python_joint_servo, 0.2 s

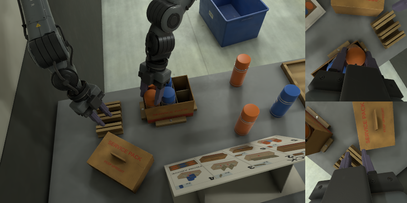R joints 77 37 -97 56 -55 11 59, 650 -308 145, 21 27 -94, 78 -62 0, 30. L joints 82 -11 -114 48 -47 2 109, 598 -139 147, 26 -27 -93, -71 -70 1, 50. Torso joints 579. Base. Camera 1050 -127 819, -54 -1 -84, 14 98 -10
right.servo_j([1.347, 0.654, -1.696, 0.969, -0.960, 0.190, 1.024])
right.gripper.move(0.030)
left.servo_j([1.429, -0.200, -1.983, 0.841, -0.819, 0.027, 1.911])
left.gripper.move(0.050)
torso.move(0.579)
base.move(0.000, 0.000, 0.000)

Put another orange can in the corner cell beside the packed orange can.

left.servo_j([1.428, -0.199, -1.982, 0.843, -0.818, 0.026, 1.911])
left.gripper.move(0.065)
